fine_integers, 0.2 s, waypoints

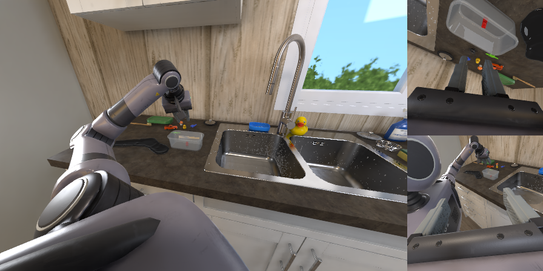R 293 -106 1223, -11 98 -18, 99 12 2, 94. L 315 580 1053, 38 47 -80, -88 45 -15, 28. Camera 107 78 1234, 47 76 -44, 85 -52 0
29292,-10613,122341,-12383,-14158,-10530,9400,31528,57992,105300,-13685,21060,2649,2800

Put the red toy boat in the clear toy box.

done
